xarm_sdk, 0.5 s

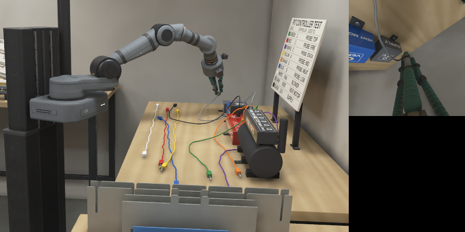R 506 652 966, 5 60 -80, -97 -18 -19, 17. Base. Camera 1033 -1457 1347, -33 92 -23, 94 34 3
arm.set_servo_cartesian([506.3, 651.6, 965.7, -166.5, 35.0, -71.7])
arm.set_gripper_position(110)
base.move(0.0, 0.0, 0.0)

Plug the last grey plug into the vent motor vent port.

arm.set_servo_cartesian([524.7, 621.5, 973.9, -157.4, 18.8, -56.2])
arm.set_gripper_position(0)
